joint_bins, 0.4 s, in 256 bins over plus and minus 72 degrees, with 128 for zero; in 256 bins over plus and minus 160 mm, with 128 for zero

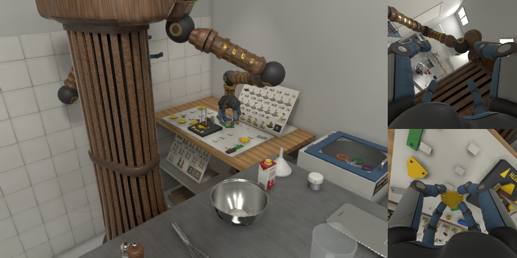R joints 75 67 -122 120 53 -77 1, 468 -311 957, 0 0 -100, 56 83 0, 49, tips 0 -33 178, 30 0 177, 0 35 179, -36 0 178. L joints -49 -36 51 141 136 -82 130, 258 92 1388, -25 -92 30, 38 19 90, 138, tips 0 79 179, 78 0 179, 0 -79 179, -78 0 179. Torso joints 574. Base. Camera -1034 -995 1714, 76 48 -44, 52 -85 -2

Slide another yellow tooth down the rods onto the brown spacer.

116 140 128 137 135 132 93 45 128 128 128 128 128 128 127 128 127 128 128 128 128 128 128 128 128 128 128 180 128 128 128 128 128 128 128 128 128 128 128 128 129 128 128 128
